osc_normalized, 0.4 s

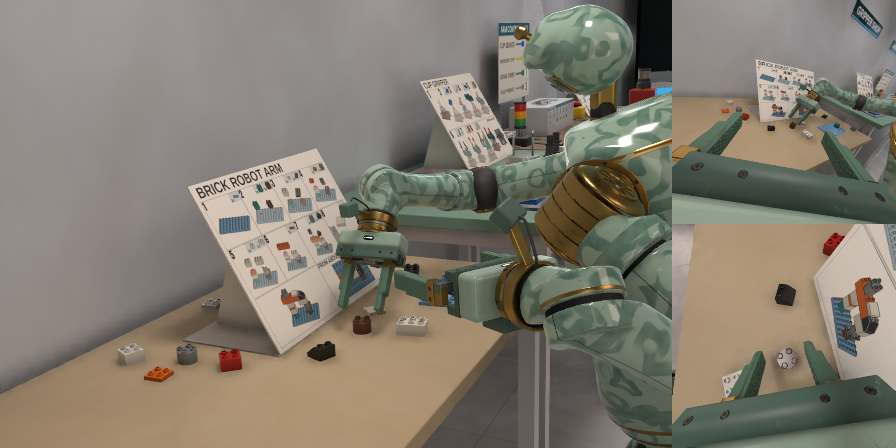R 525 115 811, -3 59 -81, 100 5 0, 54. L 268 391 972, 83 -56 -7, -56 -83 0, 110. Base. Camera -26 1174 1230, 47 -85 -23, -88 -48 -5

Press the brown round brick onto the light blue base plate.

[0.005, -0.008, -0.081, -0.006, -0.003, 0.000, 0.01, 0.000, 0.000, 0.000, 0.000, 0.000, 0.000, -1.00, 0.000, 0.000, 0.000]
